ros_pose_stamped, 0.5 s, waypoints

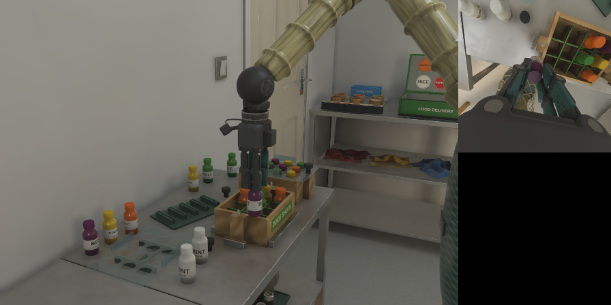R 606 -133 1007, 0 1 -100, -14 -99 -1, 23. Base. Camera 316 844 1399, 33 -90 -30, -94 -34 -1
pose: {position: {x: 0.6056, y: -0.1330, z: 1.0066}, orientation: {x: -0.998, y: 0.070, z: 0.000, w: 0.005}}
gripper: {position: 0.0234}
base: {forward: 0.0000, left: 0.0000, turn_left: 0.000}

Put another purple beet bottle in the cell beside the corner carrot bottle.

pose: {position: {x: 0.5868, y: -0.2706, z: 0.9996}, orientation: {x: -0.997, y: 0.071, z: 0.000, w: 0.001}}
gripper: {position: 0.0187}
base: {forward: -0.0001, left: 0.0000, turn_left: 0.000}
